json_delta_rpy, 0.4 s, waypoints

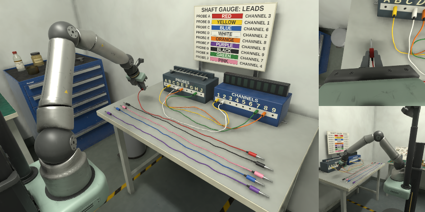R 637 281 89, 49 11 -87, 22 -98 -1, 12. Base. Camera -68 -597 557, 60 64 -47, 70 -71 -7

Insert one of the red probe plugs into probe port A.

{"arm": {"position": {"x": 38.1, "y": -22.9, "z": -5.6}, "rotation": {"roll": -0.5, "pitch": -0.1, "yaw": -12.0}, "grip": 0.00}, "base": {"forward": 0.2, "left": 0.0, "turn_left": 0.0}}
